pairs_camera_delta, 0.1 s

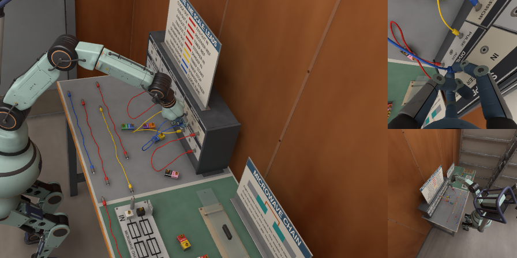R -52 -20 1798, 28 54 79, 87 -49 3, 17, tips 0 28 101, 11 2 143, -11 1 143. Base. Camera 1418, 16 -72 -68

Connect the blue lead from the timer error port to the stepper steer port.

position x=+8 y=-1 z=+6 rotation rx=+0.1 ry=+0.6 rz=-0.1 grip=-2 thumb thumb_x=+0 thumb_y=+0 thumb_z=+0 index index_x=-19 index_y=-3 index_z=-12 middle middle_x=+20 middle_y=-2 middle_z=-12 | base forward=+0 left=+0 turn_left=+0.0
